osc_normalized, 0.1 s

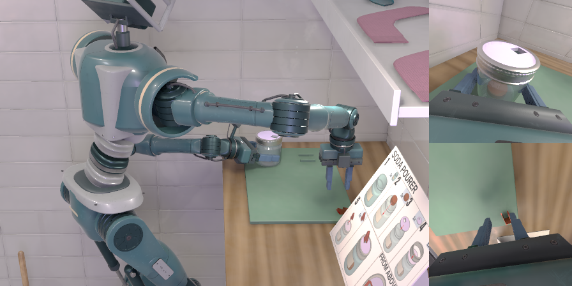R 468 -407 91, 1 1 -100, 85 -52 0, 40. L 496 -62 48, 94 -25 -25, -26 -97 -1, 84. Base. Camera -697 -1532 961, 50 75 -42, 83 -56 -1

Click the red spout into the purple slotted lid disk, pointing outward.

[-0.003, -0.037, -0.047, -0.002, -0.001, 0.058, 0.27, 0.000, 0.000, 0.000, 0.000, 0.000, 0.000, -0.35, 0.000, 0.000, 0.000]
